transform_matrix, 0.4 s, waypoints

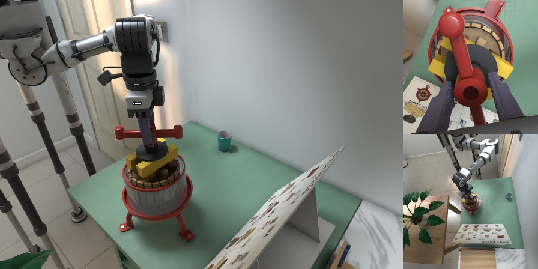R 753 -77 298, 0 0 -100, -46 89 0, 43. Base. Camera 1121 -492 646, -40 73 -55, 89 46 -2
matrix: -0.889 -0.457 0.000 0.753 -0.457 0.889 -0.001 -0.077 0.000 -0.001 -1.000 0.298; gripper: 0.043
base: 0.000 0.000 0.000

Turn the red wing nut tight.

matrix: -0.889 -0.459 0.001 0.752 -0.459 0.889 -0.001 -0.073 0.000 -0.002 -1.000 0.324; gripper: 0.036
